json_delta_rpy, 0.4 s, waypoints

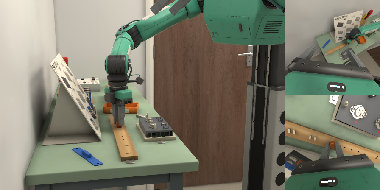R 607 -35 35, -1 0 -100, -23 97 0, 21. L 613 310 422, 45 -61 -65, -80 -60 0, 110. Base. Camera 1067 1077 388, -44 -87 -21, -89 45 -1

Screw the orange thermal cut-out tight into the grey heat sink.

{"right": {"position": {"x": -3.5, "y": 2.8, "z": 15.6}, "rotation": {"roll": 0.0, "pitch": 0.0, "yaw": 0.8}, "grip": 0.16}, "base": {"forward": -0.1, "left": 0.2, "turn_left": 0.0}}
